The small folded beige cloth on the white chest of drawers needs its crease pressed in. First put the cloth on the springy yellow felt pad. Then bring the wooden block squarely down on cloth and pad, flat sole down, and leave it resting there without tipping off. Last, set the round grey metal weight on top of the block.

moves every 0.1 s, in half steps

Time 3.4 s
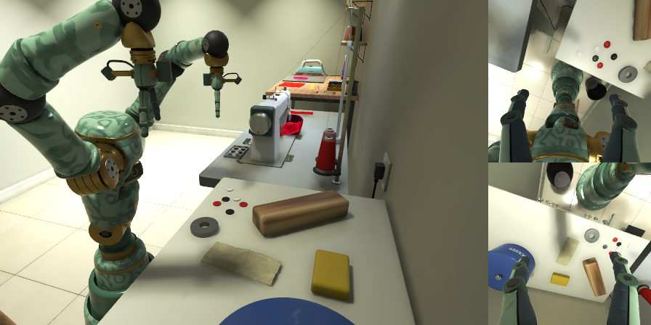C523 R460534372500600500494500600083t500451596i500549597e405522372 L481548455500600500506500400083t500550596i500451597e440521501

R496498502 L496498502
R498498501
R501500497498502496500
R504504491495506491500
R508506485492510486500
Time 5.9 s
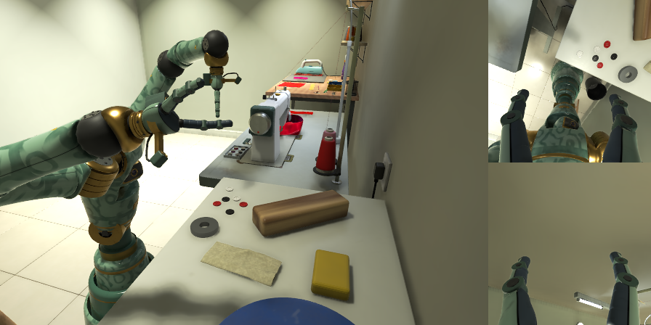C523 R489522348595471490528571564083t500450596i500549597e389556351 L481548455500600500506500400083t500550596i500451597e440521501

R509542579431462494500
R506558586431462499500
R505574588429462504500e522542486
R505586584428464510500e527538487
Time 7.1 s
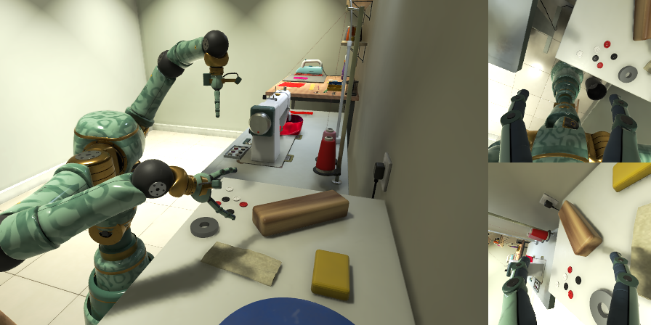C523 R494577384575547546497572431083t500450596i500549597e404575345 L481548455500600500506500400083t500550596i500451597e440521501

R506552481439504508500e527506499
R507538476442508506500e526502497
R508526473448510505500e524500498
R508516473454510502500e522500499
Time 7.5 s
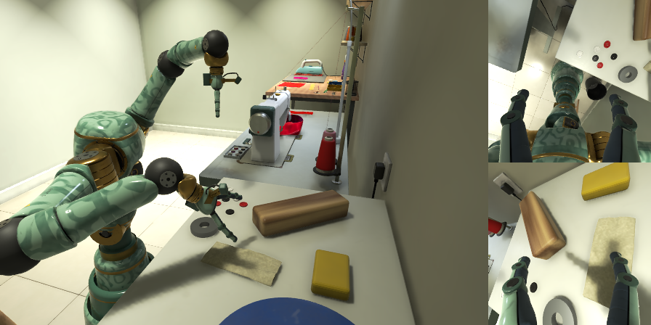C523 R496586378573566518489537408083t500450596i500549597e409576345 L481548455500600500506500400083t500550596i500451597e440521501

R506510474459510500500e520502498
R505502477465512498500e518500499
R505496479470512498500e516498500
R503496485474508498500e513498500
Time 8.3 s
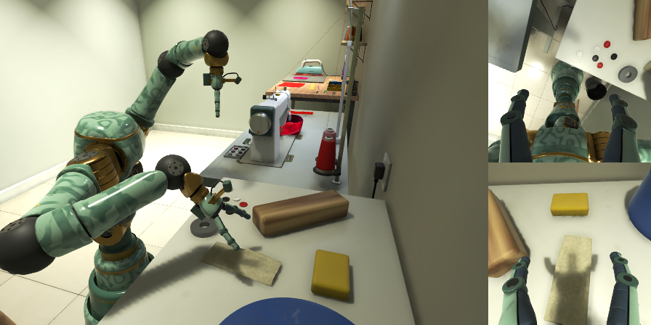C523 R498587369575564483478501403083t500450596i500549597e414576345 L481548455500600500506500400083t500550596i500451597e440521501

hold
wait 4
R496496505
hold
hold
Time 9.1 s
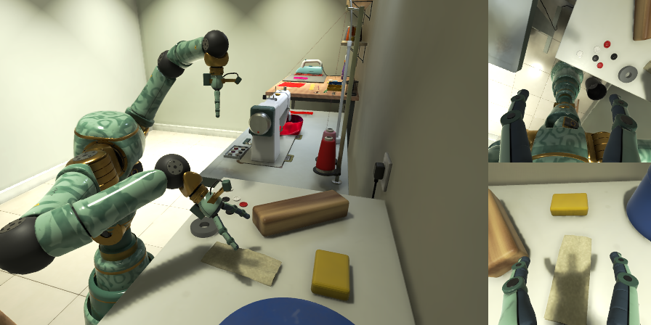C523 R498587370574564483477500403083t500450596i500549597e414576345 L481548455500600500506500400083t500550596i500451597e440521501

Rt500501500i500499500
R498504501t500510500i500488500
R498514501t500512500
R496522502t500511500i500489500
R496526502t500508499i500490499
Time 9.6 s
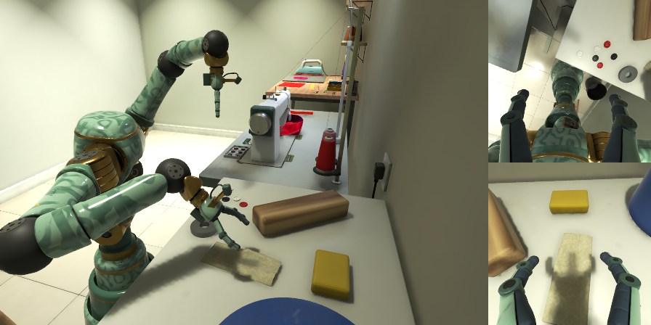C523 R498590370574564483477500403064t500462597i500537597e413576345 L481548455500600500506500400083t500550596i500451597e440521501

R496528502t500506500i500489500
R498528501t500505500i500489500
R498528501t500505500i500495500
R496528502t500506500i500495500
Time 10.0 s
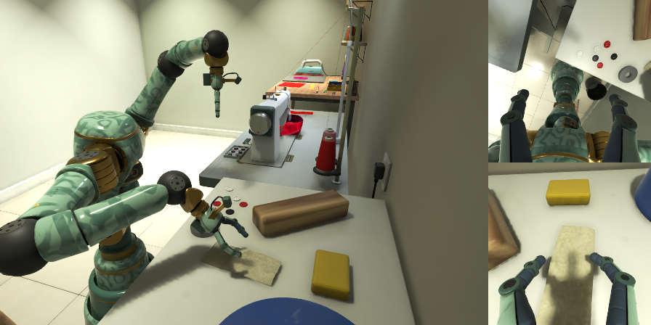C523 R498596369575564483477500403047t500469597i500527597e412577345 L481548455500600500506500400083t500550596i500451597e440521501

R496528502t500507500
R498526501t500504500i500487498
R498524501t500499500i500499500
R496520502t500508499i500490498
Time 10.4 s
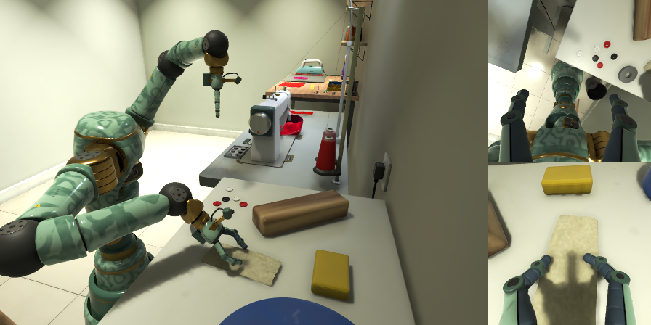C523 R498602369575564483477500403034t500474597i500519596e411577345 L481548455500600500506500400083t500550596i500451597e440521501

R497516504t500502500i500505501
R497514504i500504500
R498512501
R498510501i500503500
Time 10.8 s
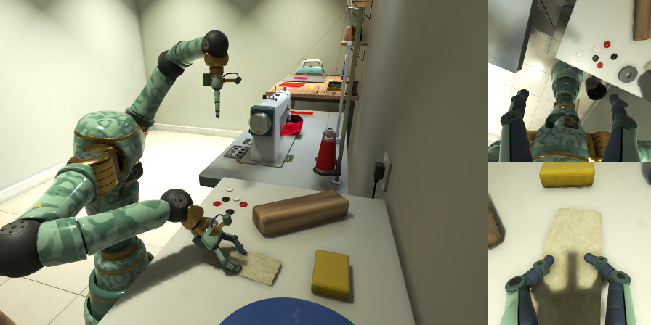C523 R498606370575564483477501403032t500477596i500521596e411577345 L481548455500600500506500400083t500550596i500451597e440521501

R498510501498502501500t500498500i500503500
Ri500504500
Ri500504501
Rt500497501i500505501
hold
R498506501
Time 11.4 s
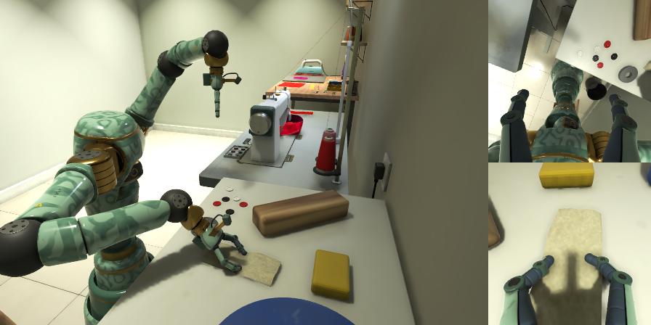C523 R498606370575564482477500403033t500478596i500521596e411577345 L481548456500600500506500400083t500550596i500451597e440521501

R497504499t500496501i500506501
hold
R498504501t500496501i500506501
Rt500496501i500507501
hold
Rt500503501i500498501
Rt500504501i500496501
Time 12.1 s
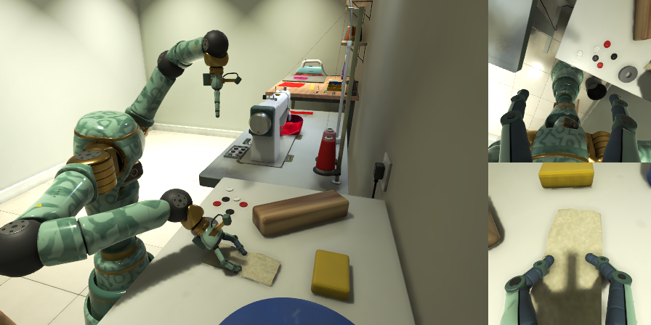C523 R497606370575564482477500403033t500478596i500522597e411577345 L481548455500600500506500400083t500550596i500451597e440521501

Rt500505500i500495500
Rt500506500i500495500
Ri500494500
Rt500506500
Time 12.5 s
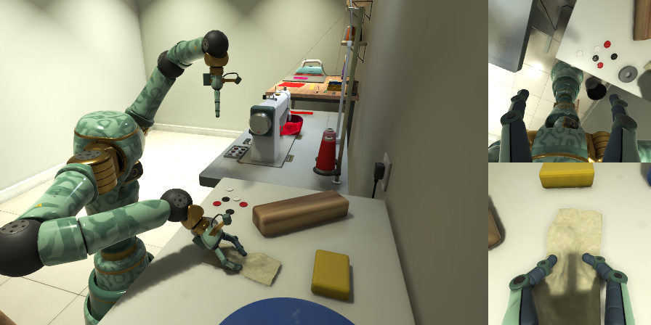C523 R498605370575564482477500403025t500481597i500518597e411577345 L481548456500600500506500400083t500550596i500451597e440521501

Rt500506500i500494500
Rt500506500i500494500
Rt500506500i500494500
Rt500506500i500494500
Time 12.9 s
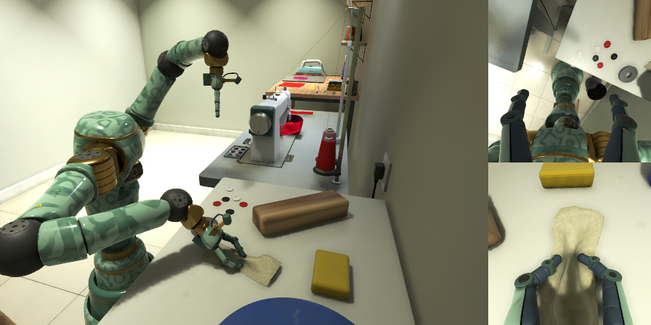C523 R498605370575564482477500403015t500487597i500513597e411577345 L481548456500600500506500400083t500550596i500451597e440521501

Rt500506500i500494500
Rt500506500i500494500
Rt500506500i500494500
Rt500506499i500494499
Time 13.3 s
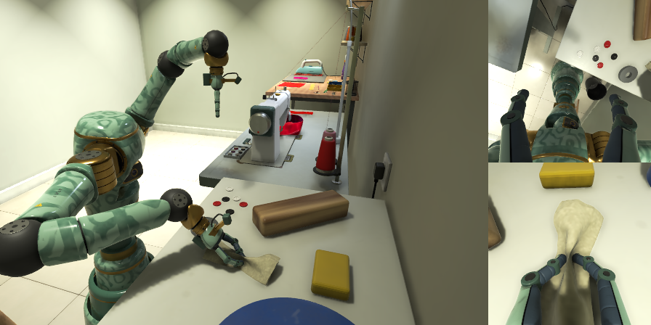C523 R498605370575564482477500403004t500492597i500507597e411577345 L481548456500600500506500400083t500550596i500451597e440521501

Rt500506499i500493499
Rt500503499i500493499
Rt500501499
Rt500508497i500489495
Rt500518490i500476483
Rt500526482i500467470
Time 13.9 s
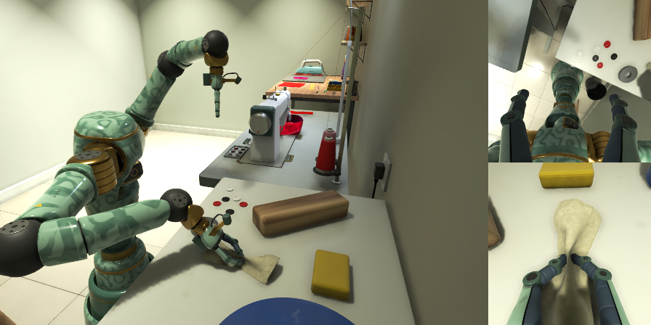C523 R498605370575564482477500403000t500494596i500505597e411577345 L481548456500600500506500400083t500550596i500451597e440521501

Rt500526480i500466467
hold
R498504501t500525481i500466468
R498496501
R498484501
R496466502
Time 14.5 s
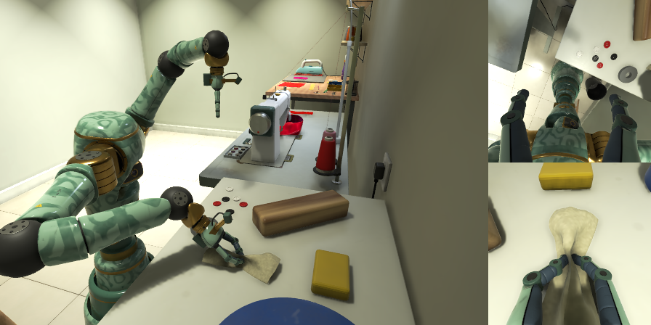C523 R498604369574564482476500403000t500495596i500505597e411577345 L481548455500600500506500400083t500550596i500451597e440521501

R499450503500502500500
R509438500502510499500
R526434497502520499500
R546452493504534498500 L499500503
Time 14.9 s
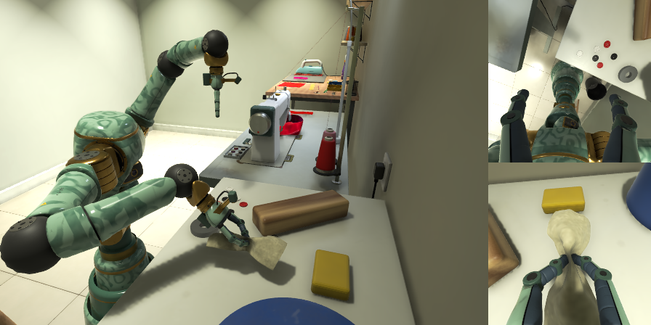C523 R502591369572564475466501406000t500495596i500505597e416576345 L481548455500600500506500400083t500550596i500451597e440521501

R562476489505546497500
R568490488505554497500
R568492488503554496500e596484539 Le504502498
R568494488502554495500
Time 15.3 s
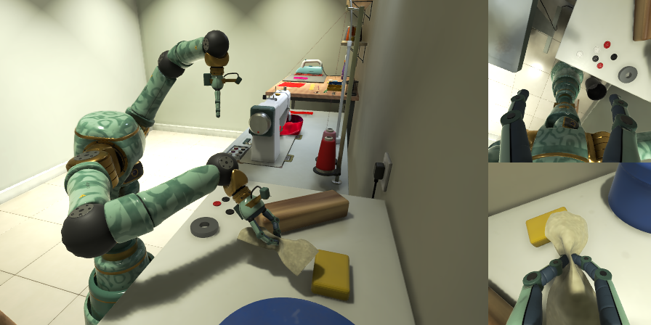C523 R517589365559564451433505426000t500495596i500505597e436573351 L482548455500600500506500400083t500550596i500451597e440521501

R568492488503554494500
R568494488504554495500
R568494488503554496500
R567494489502552495500
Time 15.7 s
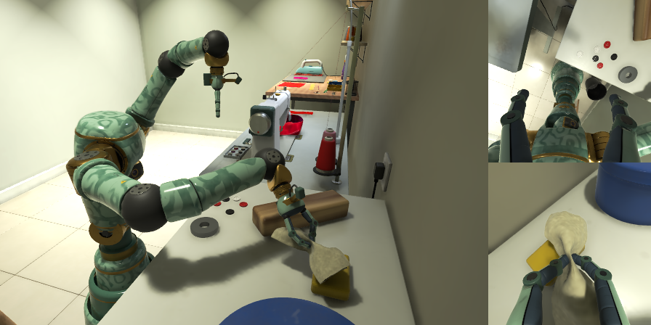C523 R532588362538564433410509458000t500495596i500505597e455571365 L481548455500600500506500400083t500550596i500451597e440521501

R561494487502546495500
R544496490501536497500
R526496493501524497500
R508496498
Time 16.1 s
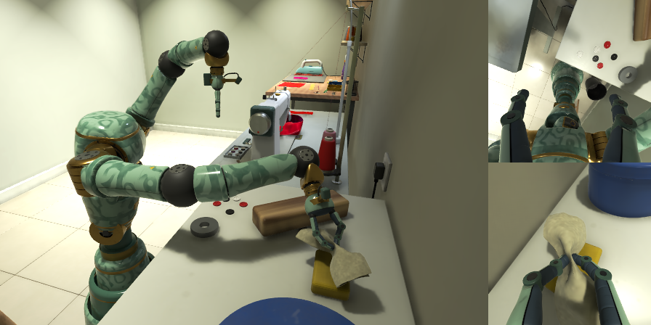C523 R541588360523564427403512480000t500495596i500505597e467569383 L481548456500600500506500400083t500550596i500451597e440521501

hold
R496498500
hold
hold
hold
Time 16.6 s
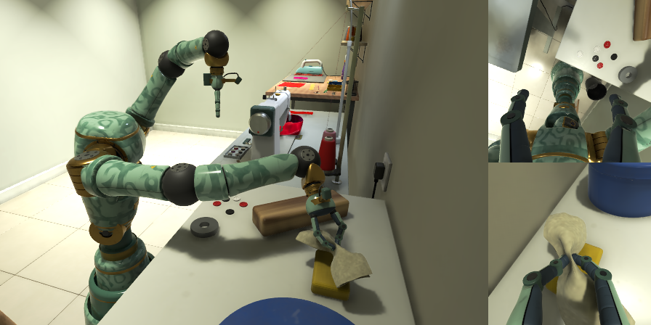C523 R541588360523564427403512480000t500495596i500505597e468569384 L481548455500600500506500400083t500550596i500451597e440521501

hold
hold
R494498501
hold
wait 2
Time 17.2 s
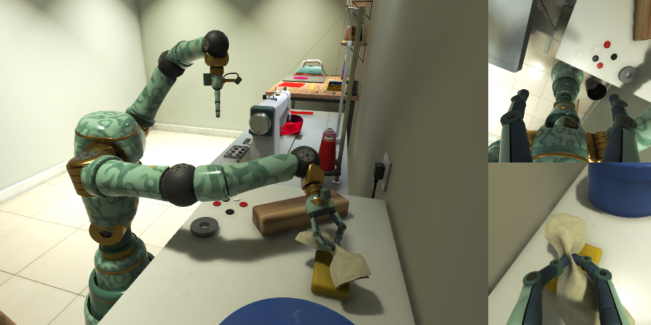C523 R540588359523564427403512480000t500495596i500505597e468569383 L481548455500600500506500400083t500550596i500451597e440521501

R495506503499506498500
R495518503500510496500
R496530502501512493500
R496534502501514493500
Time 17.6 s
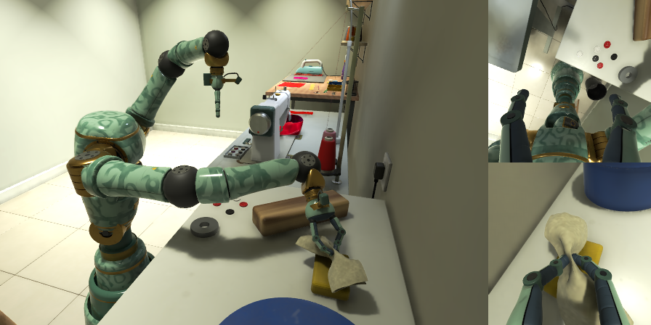C523 R540592359521564426402515486000t500495595i500505597e468571384 L481548456500600500506500400083t500550596i500451597e440521501

R496530502500510496500
R496522502501504497500t500524482
hold
R495502503
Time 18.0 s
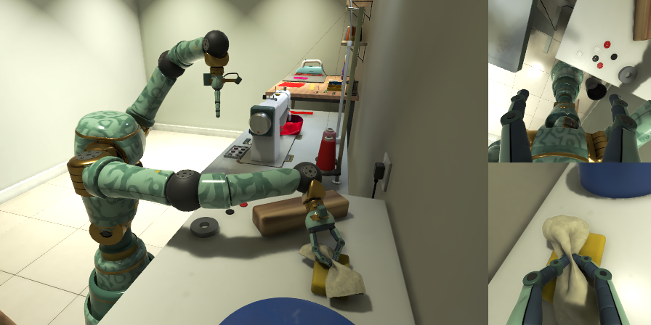C523 R541597359519563425402517490000t500495595i500505597e469574385 L481548455500600500506500400083t500550596i500451597e440521501

hold
hold
hold
R496492502t500524483i500466469
R496484502t500512495i500477486
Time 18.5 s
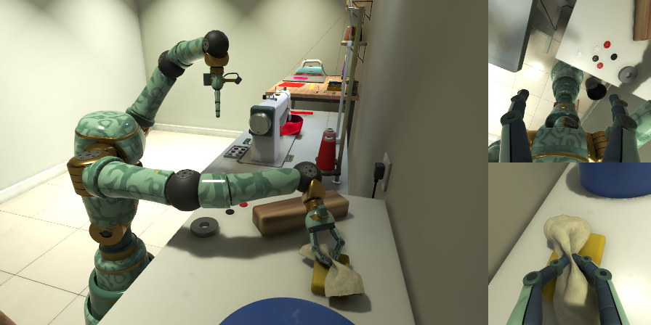C523 R541596359519564425402517490000t500495596i500505597e469573385 L481548455500600500506500400083t500550596i500451597e440521501

R495472503t500481505i500510503
R495462503t500460502i500541500
R494448506500498500500t500454498i500547497
R494440510500492500500t500469496i500538496
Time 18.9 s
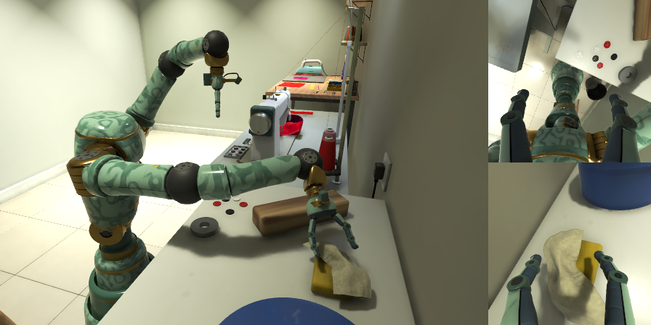C523 R540588360520564425402517489072t500456598i500540600e469570386 L481548455500600500506500400083t500550596i500451597e440521501

R491456525499474503500t500488497i500517496
R490478540497456504500
R488492545497448504500
R487498548498448505500i500499500
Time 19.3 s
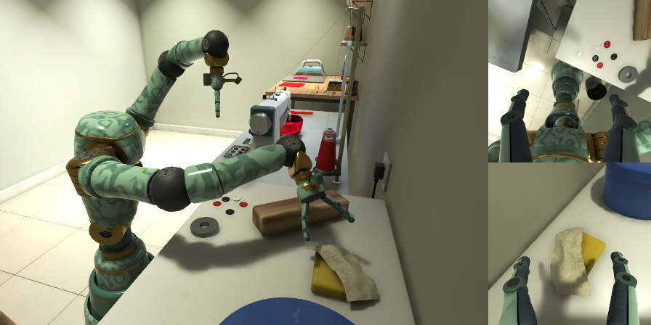C523 R539583368540563434410514459083t500450597i500550597e464568377 L481548455500600500506500400083t500550596i500451597e440521501

R488502550498448505500
R488502550497448504500
R489502547497448504500
R489502547497448504500
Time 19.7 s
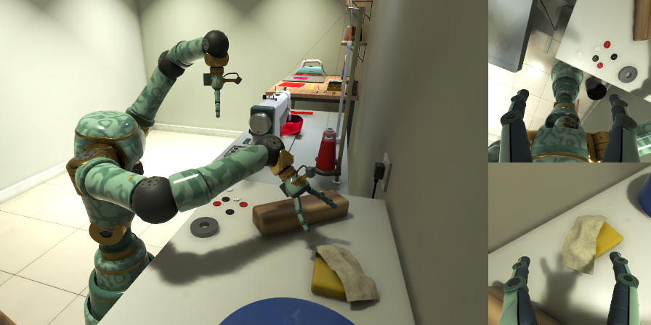C523 R538584378560564453432510427083t500450597i500549597e458569369 L481548455500600500506500400083t500550596i500451597e440521501

R489502547496448502500
R492502548496448502500
R492502548495448503500
R491502546495448503500
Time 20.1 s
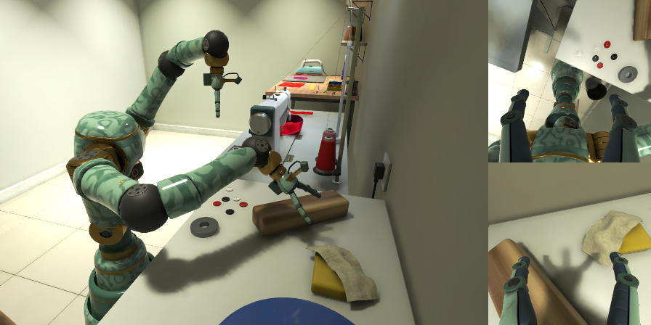C523 R537585389573564477465506407083t500450597i500549597e454571364 L481548455500600500506500400083t500550596i500451597e440521501

R491500546496448502500
R492500548496448502500
R491502546496448500500
R493502545496448500500
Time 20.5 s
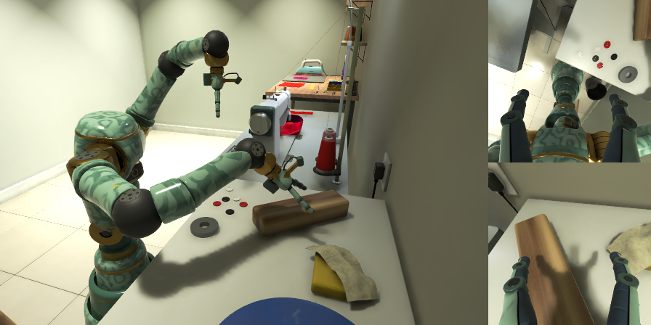C523 R535586399576565504503503400083t500450597i500549597e452572362 L481548455500600500506500400083t500550596i500451597e440521501

R493502545494450501500
R493500542496454500500e504496503
R493500533497464499500
R495498521497476499500
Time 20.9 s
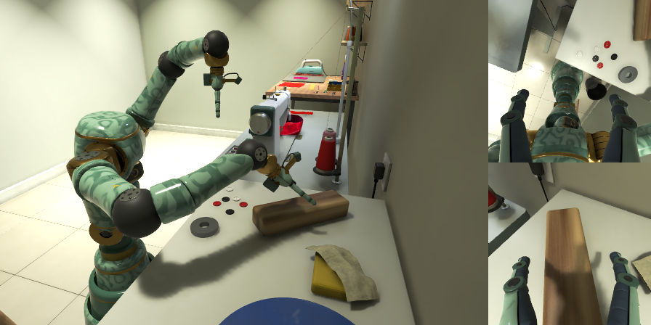C523 R534586406572565525532500405083t500450597i500549597e452572362 L481548456500600500506500400083t500550596i500451597e440521501

R497500511498488501500
R497498506
R497498504
hold
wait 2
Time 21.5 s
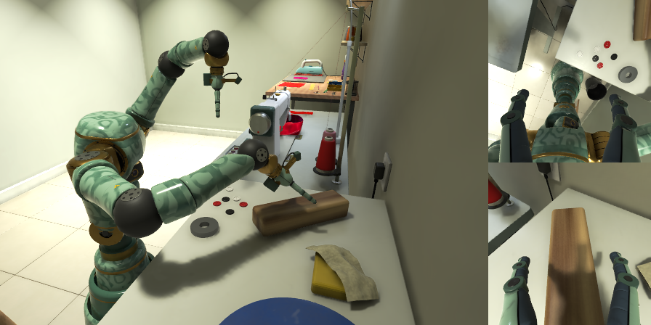C523 R535587407570566527535500406083t500450597i500549597e452572362 L481548455500600500506500400083t500550596i500451597e440521501

R498498501
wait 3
R499500494500508500500t500509500i500488500
R503500485500520500500t500512500
R506500469499534498500i500489499
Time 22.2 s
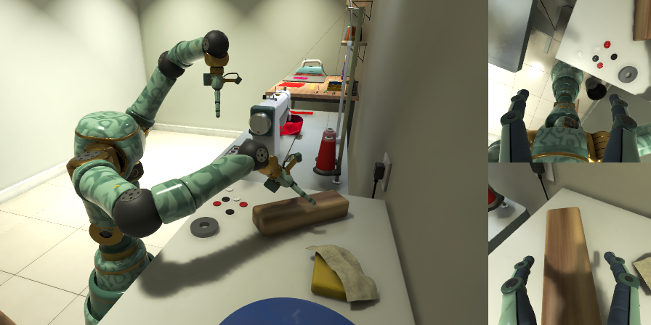C523 R535587405572566522529500404071t500458597i500540597e452572362 L481548455500600500506500400083t500550596i500451597e440521501

R508500459499546498500t500509499i500490499
R508500452500554500500t500507500i500489500
R509500450500556500500t500506500i500488500
R511500449499558498500t500506500i500488500
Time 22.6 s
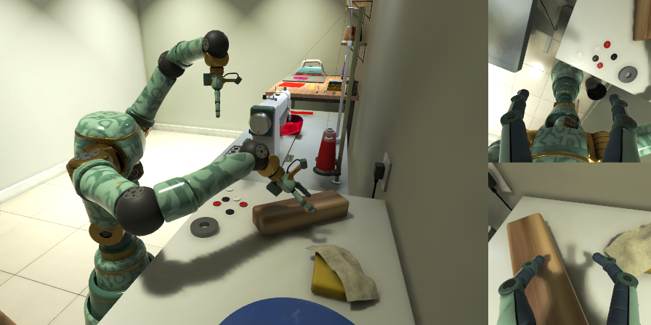C523 R538587395575566494492500400050t500467597i500528597e453571363 L481548455500600500506500400083t500550596i500451597e440521501

R512500450499558498500t500506500i500495500
R512502450500556500500t500507500i500495500
R511502449500556500500t500507500i500496500
R511500449499556498500
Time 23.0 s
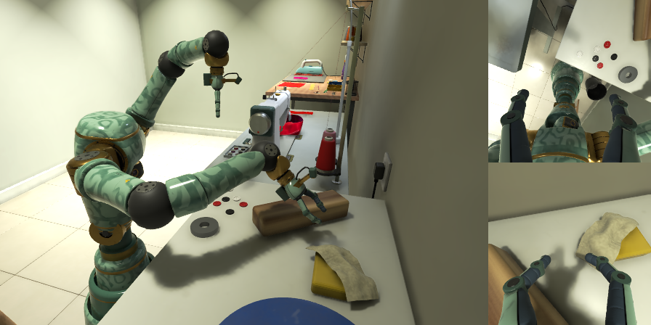C523 R540588383566565463451500413035t500475597i500521597e457571368 L481548455500600500506500400083t500550596i500451597e440521501

R512500450499556498500t500505500
R512500450500556500500t500503499i500495499
R512502450500556500500t500509498i500486496
R512504450497556499500t500502500i500501500
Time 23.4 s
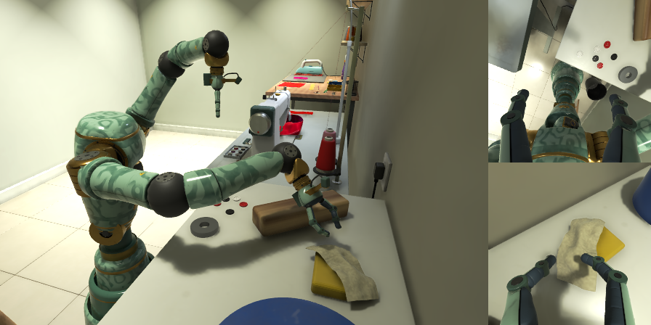C523 R543589371546565439420500440023t500481596i500515596e464570377 L481548455500600500506500400083t500550596i500451597e440521501

R511508453497550499500i500504501
R504522470500534500500
R498534488500516500500
R495532496
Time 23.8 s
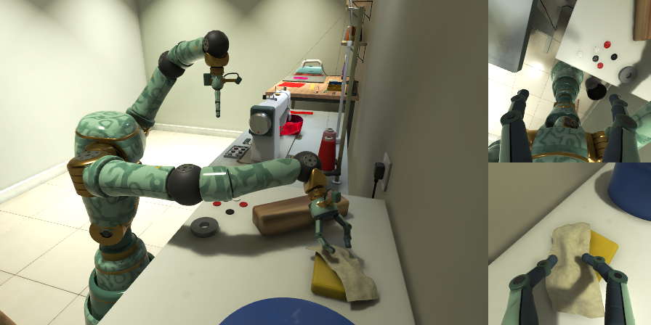C523 R545594364528565429407500463026t500481596i500518597e470572387 L481548456500600500506500400083t500550596i500451597e440521501

R496526500
R496520502
R496516502
R495508503
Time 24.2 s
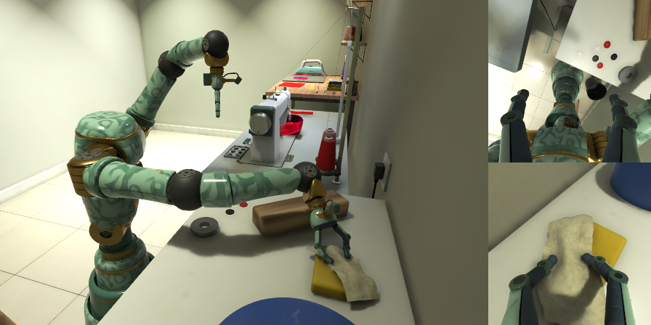C523 R545599364528564429407500463026t500481596i500519597e470574387 L481548455500600500506500400083t500550596i500451597e440521501

hold
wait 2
Rt500505500i500495500
R496500502
Rt500505500i500495500
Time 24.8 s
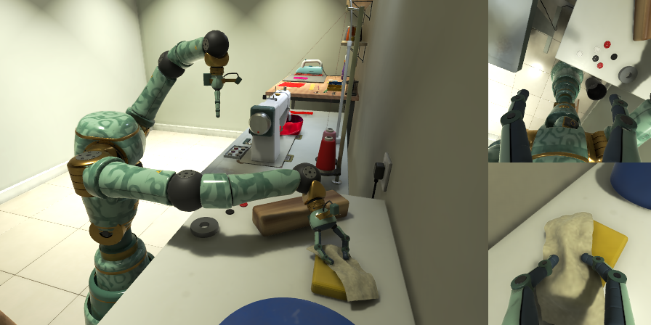C523 R545599364528564429407500463022t500484597i500517597e470574386 L481548456500600500506500400083t500550596i500451597e440521501

Rt500506500i500495500
Rt500506500i500494500
Rt500506500
Rt500506499i500493499
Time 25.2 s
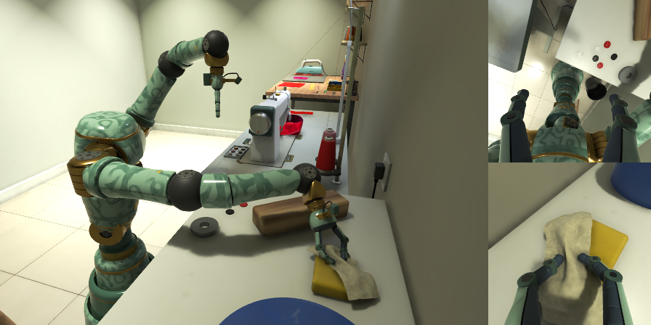C523 R545599364528564429407500463014t500489597i500514598e470574386 L481548456500600500506500400083t500550596i500451597e440521501

Rt500507499i500493499
Rt500507499i500493499
R496498500i500493499
R496490500t500506500i500494500
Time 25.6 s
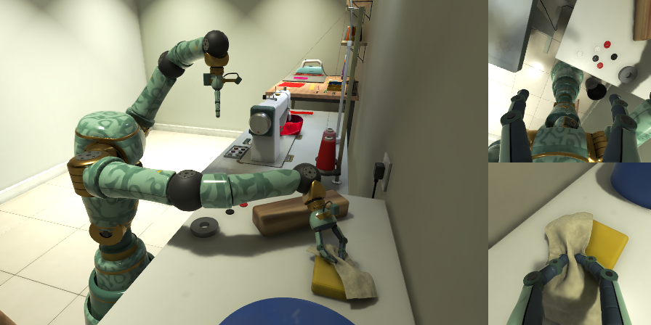C523 R545599364528564429407500463004t500494597i500510597e470574386 L481548456500600500506500400083t500550596i500451597e440521501

R494480501500502500500t500506499i500493499
R486478496500508500500t500506499i500493499
R477480492500516500500t500506499i500492499
R473490487499520498500i500491498
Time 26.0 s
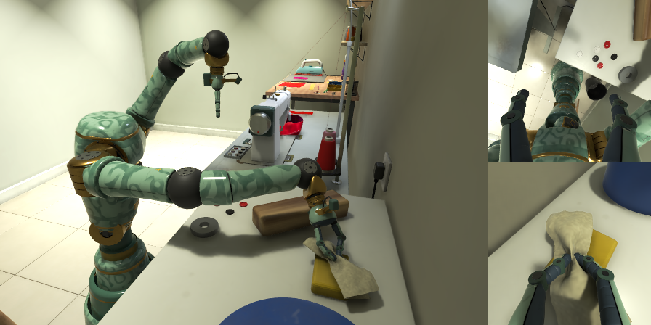C523 R543596362524565427405500469001t500497598i500509599e470572386 L481548455500600500506500400083t500550596i500451597e440521501

R473500487499520498500t500508496i500488494
R480508493500512500500t500519488i500472482
R488510499500506500500t500527479i500463468
R494506501t500528476i500461463
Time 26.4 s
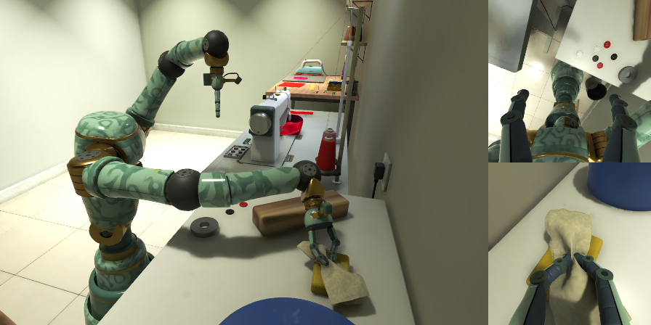C523 R540597360517564425402500478000t500498598i500508599e469573385 L481548455500600500506500400083t500550596i500451597e440521501

hold
Rt500528477
hold
hold
hold
R495498503
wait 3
Rt500527478i500461465
Rt500512494i500474486
Rt500480504i500508502
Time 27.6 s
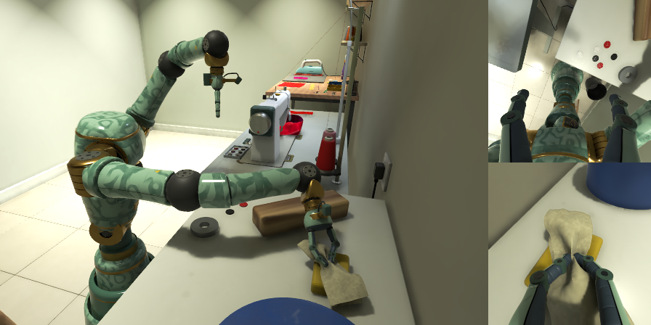C523 R540598360517564425402500478000t500497598i500508599e469573385 L481548455500600500506500400083t500550596i500451597e440521501

Rt500456500i500539499
Rt500452496i500546496
Rt500466494i500537495
Rt500486495i500515495
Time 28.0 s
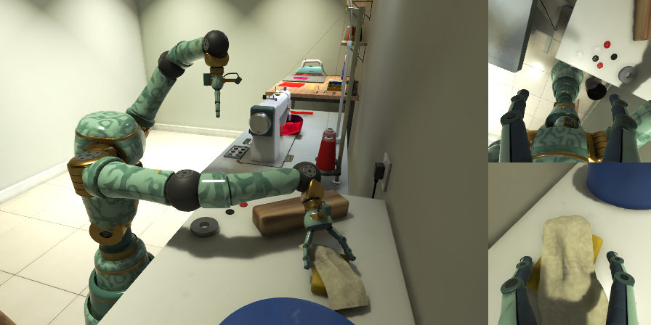C523 R540598360517564425402500478083t500450596i500548597e469573385 L481548455500600500506500400083t500550596i500451597e440521501

Rt500497499
Rt500501501
hold
R495496503
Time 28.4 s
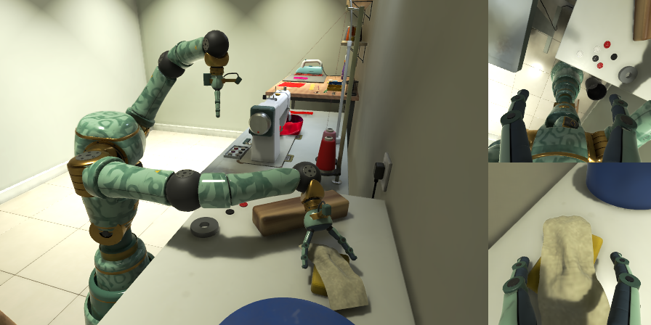C523 R540598360517564425402500478083t500450596i500549596e469573385 L481548455500600500506500400083t500550596i500451597e440521501

R495492503
R494488501
R494484501
R496478502
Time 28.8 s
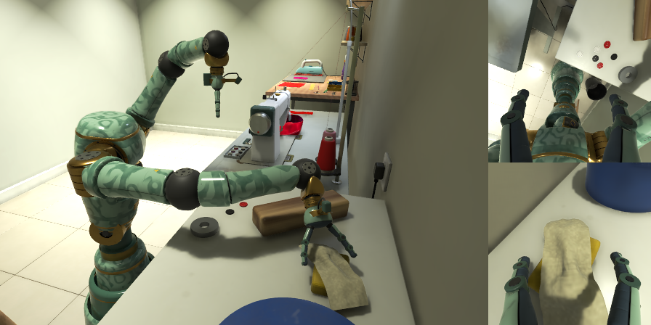C523 R539595360517564425402500478083t500450597i500549596e469573385 L481548455500600500506500400083t500550596i500451597e440521501

R497462504
R495450507500496500500
R493452520500480500500
R490462535500464500500
